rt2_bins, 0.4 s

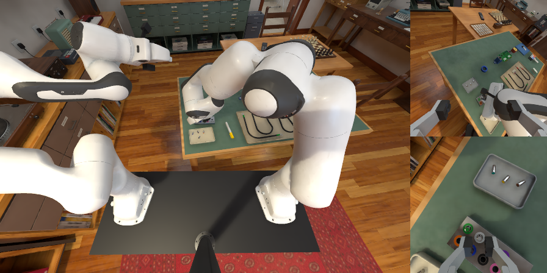R 486 26 43, 41 31 -86, 61 -79 0, 17. L 511 183 383, 61 -58 -55, -49 -81 32, 80. Camera -94 -1 701, 54 0 -84, -1 -100 0

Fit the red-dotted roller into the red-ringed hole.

0 114 128 128 128 130 123 202 128 128 128 128 128 128 0
